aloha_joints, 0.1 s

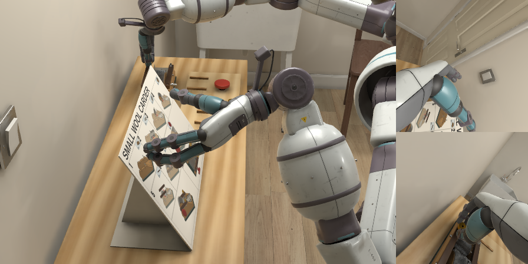R joints 135 4 -101 59 68 -97 107, 947 48 111, 2 0 -100, 59 -81 1, 15, tips 20 40 153, 34 73 154, 8 76 155. L joints 13 57 71 140 38 -96 140, 469 670 354, 98 13 -15, 18 -92 36, 119, tips 21 13 152, 30 -130 154, 6 -130 154. Torso joints 291. Base. Camera -31 1420 923, 41 -73 -55, -87 -50 0
[0.223, 1.000, 1.246, 2.443, 0.662, -1.671, 2.436, 1.00, 0.021, 0.013, 0.152, 0.030, -0.130, 0.154, 0.006, -0.130, 0.154, 2.362, 0.065, -1.763, 1.032, 1.183, -1.691, 1.867, 0.12, 0.020, 0.040, 0.153, 0.034, 0.073, 0.154, 0.008, 0.076, 0.155, 0.291, 0.000, 0.000, 0.000]

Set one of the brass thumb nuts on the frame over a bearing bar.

[0.223, 1.001, 1.245, 2.442, 0.662, -1.669, 2.436, 1.00, 0.021, 0.013, 0.152, 0.030, -0.130, 0.154, 0.006, -0.130, 0.154, 2.361, 0.060, -1.764, 1.024, 1.182, -1.689, 1.861, 0.00, 0.022, 0.044, 0.152, 0.033, 0.071, 0.154, 0.008, 0.073, 0.154, 0.291, 0.000, 0.000, -0.001]
